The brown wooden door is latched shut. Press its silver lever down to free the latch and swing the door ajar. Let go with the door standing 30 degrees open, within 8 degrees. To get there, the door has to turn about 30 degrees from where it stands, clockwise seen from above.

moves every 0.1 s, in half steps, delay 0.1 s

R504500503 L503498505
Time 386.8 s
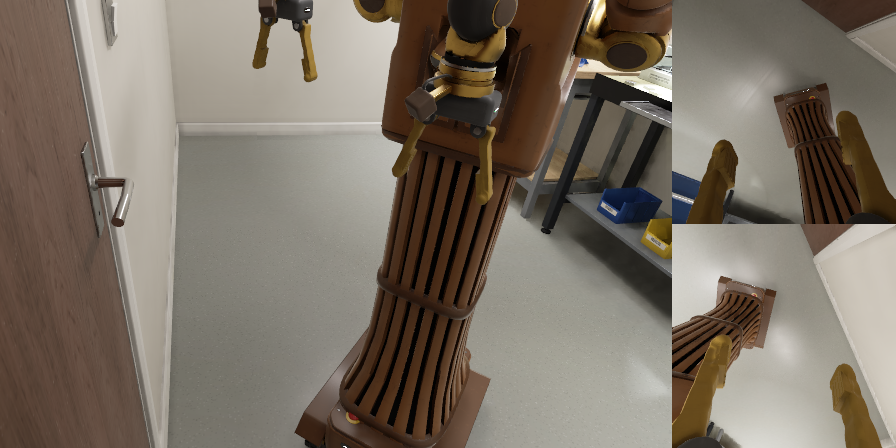C531 R477561476501600502414500551100e508448520 L536571392500600500414500551100e590469428

R501500504 L501500504
R501508504e478522467 L501508504e485542476
R501522504e478536467 L501522504e485554476
R501536504e478550467 L501538504e485570476
R502550502e479560465 L501550504e483580476
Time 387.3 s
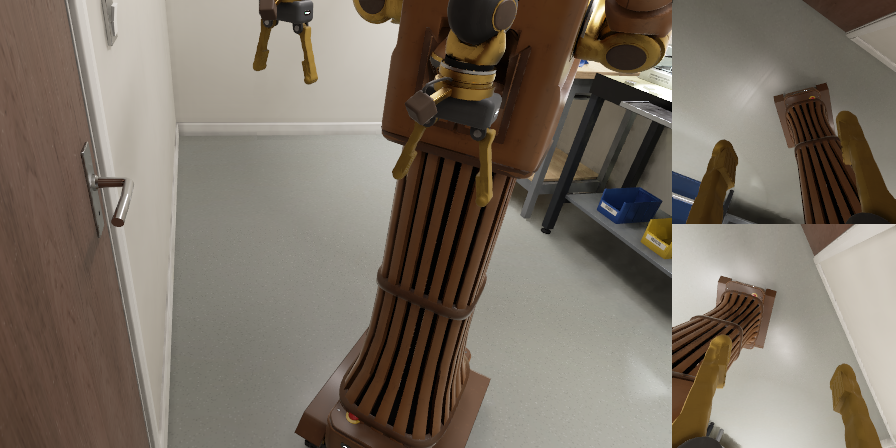C531 R477562476501600502414500551100e507450520 L536572392500600500414500551100e590470428

R502562502e475568460 L502562502e481588473
R502568502e473572458 L502566502e481592473
R501564504e475572462 L502564502e483590476
R501558504e479570465 L502560502e485588476
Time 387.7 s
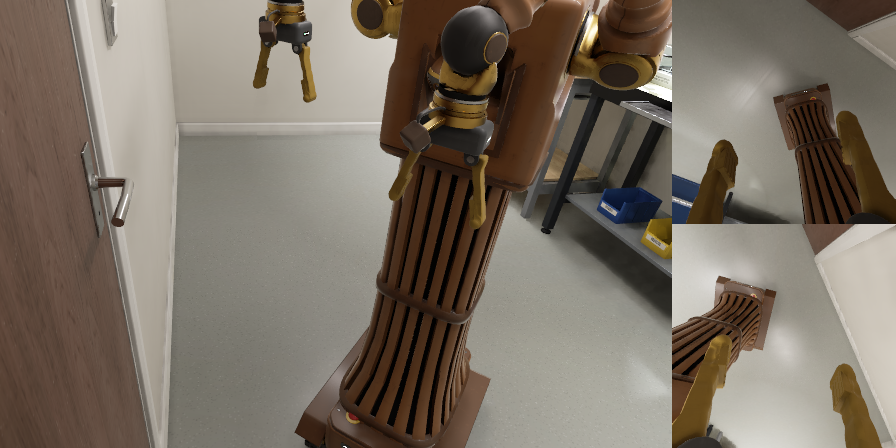C531 R477571476501600502414500551100e507458519 L536581392500600500414500551100e590479428

R501556504e480568467 L501556504e485586478
R501552504e482568469 L501554504e487584478
R500554502e480568469 L501554504e487586478
R500556502e480570469 L502556502e487586478
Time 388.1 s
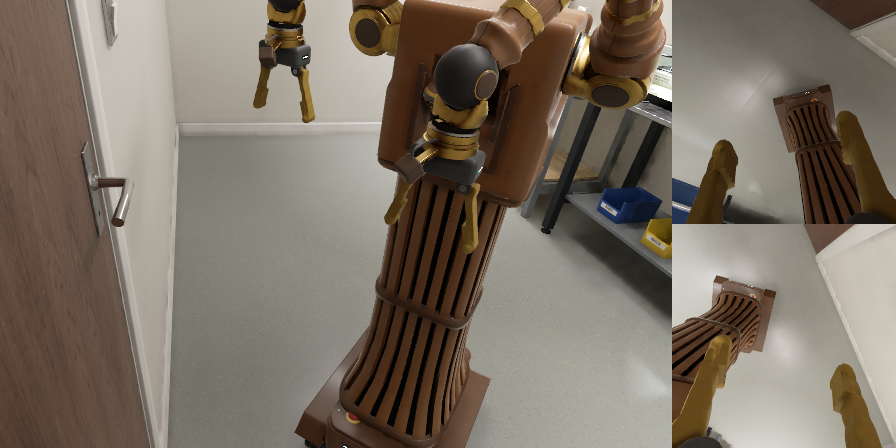C531 R477581476502600502414500551100e506467519 L536591392500600500414500551100e589488428

R501558504e480570469 L502556502e487586478
R501554504e482568469 L502554502e487586478
R501554504e482568469 L501554504e487584478
R502552502e482568469 L503554505e489584478
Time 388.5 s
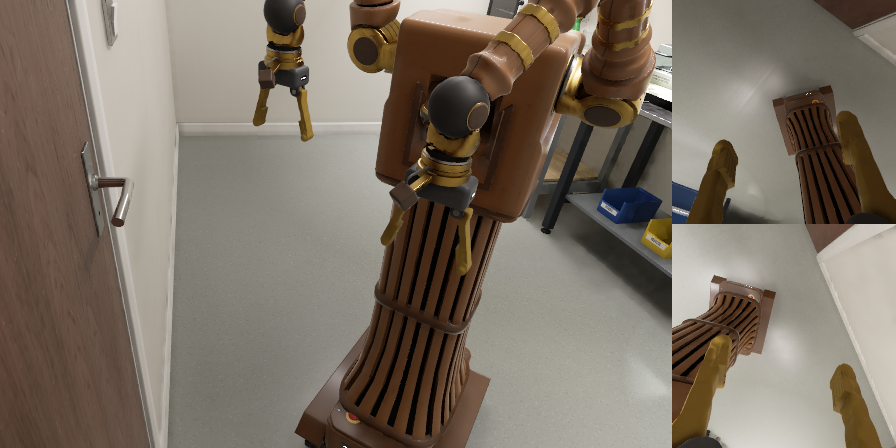C531 R477590476502600502414500551100e506476519 L536600392500600500414500551100e589498428

R502556502e480568469 L503556505e487586478
R502556502e480568469 L502556502e487586478
R501554504e482568469 L502554502e487584478
R501552504e482566471 L502554502e487584478
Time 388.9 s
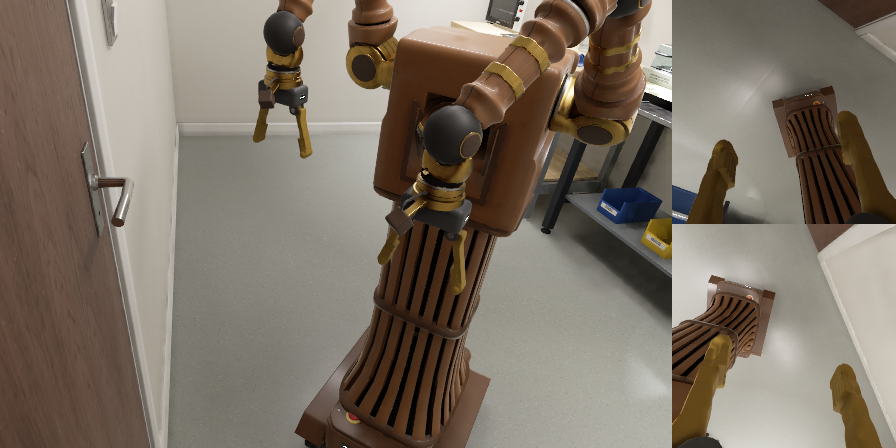C531 R477599476502600502414500551100e506485519 L536609392500600500414500551100e589506428

R501552504e482566471 L501552504e489582478
R502548502e483566474 L501548504e489580480
R500540502e487562478 L501540504e492576483
R500526502e487548478 L502526502e490562483
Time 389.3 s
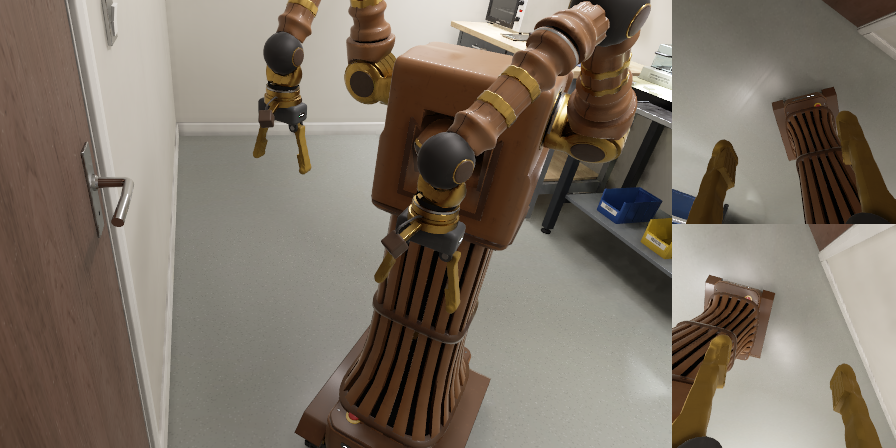C531 R477606476501600502414500551100e506494519 L536616392500600500414500551100e589515428

Le491546481
hold
hold
hold
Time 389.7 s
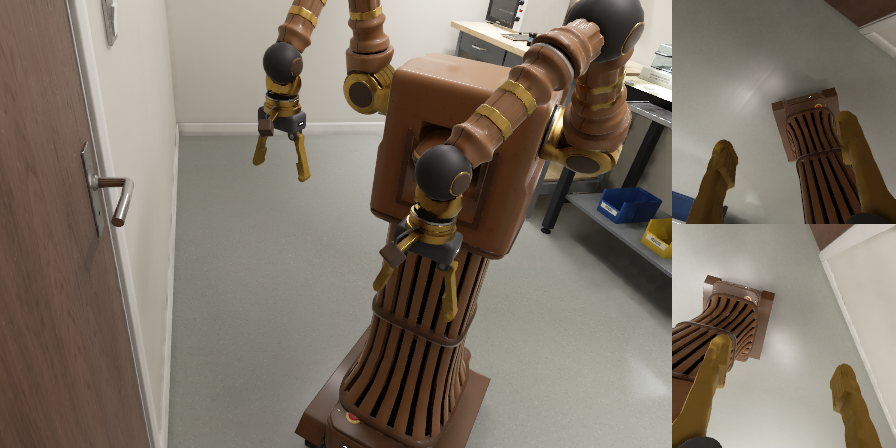C531 R477611476501600502414500551100e507499520 L536621392500600500414500550100e590520428

R498496498498498502460 L512500500
R491490489497494506460 L525500491
R480478471494486511460 L550498476
R468468455492478517460 L574498462
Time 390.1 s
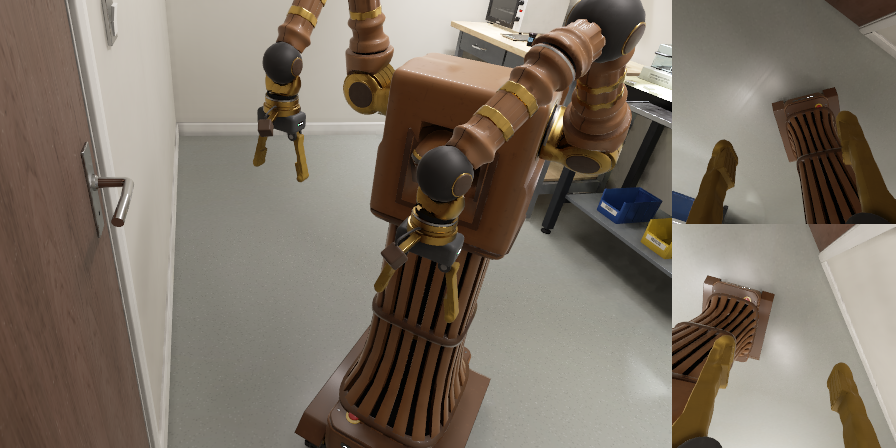C531 R476610475501600501413500550087e507499520 L537621392500600500414500551100e591519428

R456458438487470520478 L600498445
R448452424484466526500 L618500435
R443448418484462528500 L629500429
R441446411482460530500 L631500427
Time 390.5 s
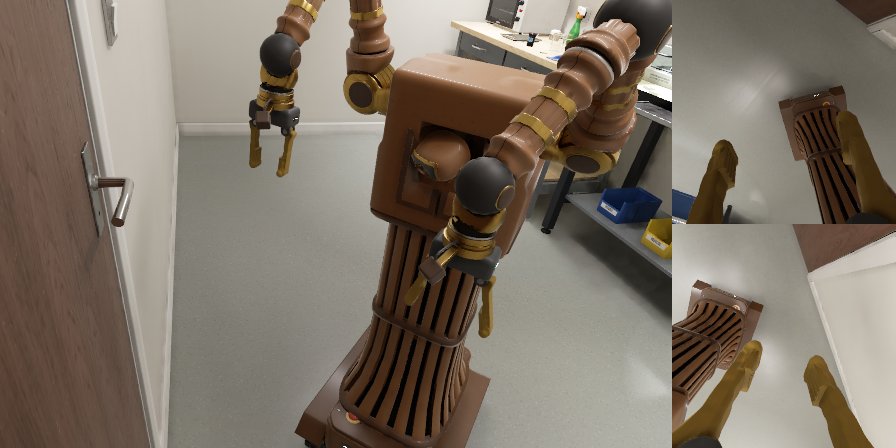C531 R470605466491600495408494538045e508498519 L550621384500600500414500551100e600518424

R439446411482460530500 L624498432
R437448411482460530500 L611498440
R438450409482460530500 L585498457
R438452409482460530500 L561498470
